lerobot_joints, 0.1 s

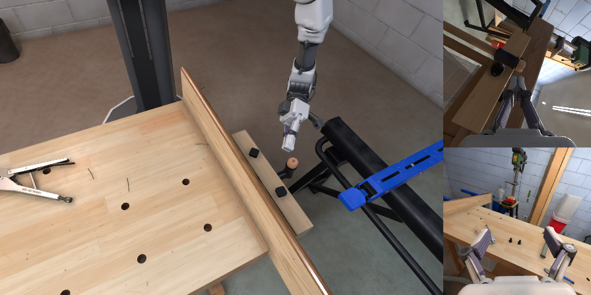R joints 141 52 101 67 -54 19, 603 -350 1150, 60 79 -7, 78 -57 25, 96. L joints 81 62 82 -68 86 -60, 445 620 819, 98 -11 -17, 20 39 90, 0. Torso joints 710. Camera 905 483 1388, -59 -6 -80, -16 99 5
{"right_j1.pos": 140.7, "right_j2.pos": 52.5, "right_j3.pos": 101.1, "right_j4.pos": 66.5, "right_j5.pos": -54.2, "right_j6.pos": 19.1, "right_grip.pos": 100, "left_j1.pos": 81.2, "left_j2.pos": 61.6, "left_j3.pos": 82.2, "left_j4.pos": -68.1, "left_j5.pos": 86.3, "left_j6.pos": -59.8, "left_grip.pos": 0, "t1.pos": 710.0}

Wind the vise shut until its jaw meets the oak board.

{"right_j1.pos": 140.7, "right_j2.pos": 52.5, "right_j3.pos": 101.1, "right_j4.pos": 66.5, "right_j5.pos": -54.2, "right_j6.pos": 19.1, "right_grip.pos": 100, "left_j1.pos": 73.0, "left_j2.pos": 56.9, "left_j3.pos": 77.7, "left_j4.pos": -62.5, "left_j5.pos": 94.3, "left_j6.pos": -66.4, "left_grip.pos": 1, "t1.pos": 710.0}
